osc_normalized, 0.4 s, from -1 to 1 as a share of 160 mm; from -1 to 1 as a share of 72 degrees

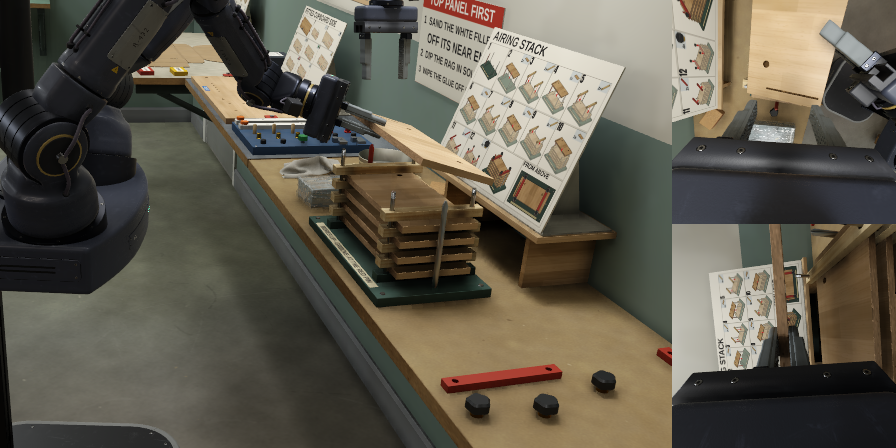R 589 3 253, 94 -21 -26, -28 -7 -96, 12. L 609 120 328, 6 -14 -99, -94 -35 -1, 66. Base. Camera 400 -1393 606, 9 93 -36, 100 -6 8

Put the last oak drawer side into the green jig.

[-0.034, 0.181, -0.090, -0.008, -0.020, -0.014, 1.00, 0.000, 0.003, 0.000, 0.000, 0.000, 0.000, -0.20, 0.000, 0.000, 0.000]
